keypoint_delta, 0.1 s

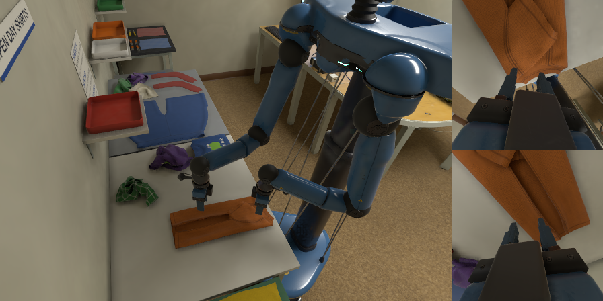R -76 941 677, 1 100 -3, -18 -3 -98, 44. L 173 948 668, -2 100 5, 26 -5 96, 44. Base. Camera 1023, 2 68 73, 100 -3 0

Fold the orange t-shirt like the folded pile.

R521500514509501498494501501 L504500493506501499491500504 B500500500
